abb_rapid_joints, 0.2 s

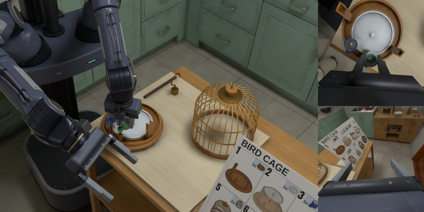R joints 15 62 32 41 -12 32 -44, 827 -189 314, 75 43 -50, 50 -87 0, 110. L joints -39 67 -28 72 5 60 152, 520 3 108, -9 11 -99, 76 65 0, 34. Torso joints 576. Base. Camera 1328 -454 1115, -57 42 -71, 57 82 3
T_ROB_R: MoveAbsJ [14.6,61.6,32.3,40.6,-11.6,32.3,-43.6], vmax, fine, tool0;
T_ROB_R: g_MoveTo 110.0;
T_ROB_L: MoveAbsJ [-39.4,67.4,-28.4,71.7,4.9,60.5,151.9], vmax, fine, tool0;
T_ROB_L: g_MoveTo 34.3;
Set_torso [576.1];
Set_base [0.0,0.0,0.0];

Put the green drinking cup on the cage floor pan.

T_ROB_L: MoveAbsJ [-39.2,67.9,-28.3,71.7,5.0,59.9,152.0], vmax, fine, tool0;
T_ROB_L: g_MoveTo 0.2;
Set_base [-0.1,0.1,0.0];
